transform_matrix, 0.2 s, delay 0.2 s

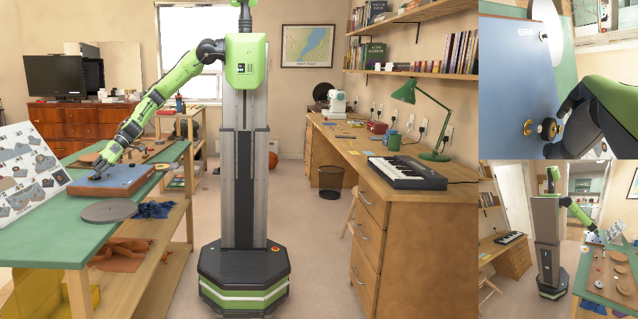R 423 -574 71, 7 -69 -72, 99 11 -1, 27, tips 15 18 125, 15 76 125, 7 44 73, -10 41 65. Base. Camera 1645 -12 475, -96 -1 -27, -1 100 0
matrix: -0.091 0.994 0.066 0.423 0.719 0.111 -0.686 -0.574 -0.689 -0.015 -0.725 0.071; gripper: 0.027; thumb: 0.015 0.018 0.125; index: 0.015 0.076 0.125; middle: 0.007 0.044 0.073; ring: -0.010 0.041 0.065
base: 0.000 0.000 0.000

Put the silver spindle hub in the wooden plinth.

matrix: -0.087 0.993 0.083 0.419 0.712 0.120 -0.692 -0.567 -0.697 -0.001 -0.717 0.115; thumb: 0.014 0.018 0.125; middle: 0.007 0.044 0.074; ring: -0.010 0.040 0.066
